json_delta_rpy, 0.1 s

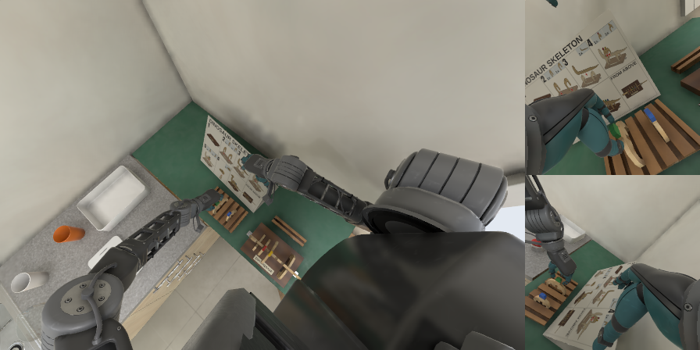R 343 -183 337, 0 0 -100, 100 0 0, 96, tips 15 -12 123, 21 106 124, 4 106 125, -13 107 122. L 449 -17 116, 0 0 -100, 0 100 0, 23, tips 15 -20 124, 15 -73 125, 6 -43 74, -10 -40 66. Base. Camera 193 -40 978, 20 -24 -95, -77 -64 0

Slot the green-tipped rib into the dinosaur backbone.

{"left": {"grip": 0.19, "thumb": {"thumb_x": 0.4, "thumb_y": -5.7, "thumb_z": 0.0}, "index": {"index_x": 0.0, "index_y": 4.9, "index_z": 0.0}}}
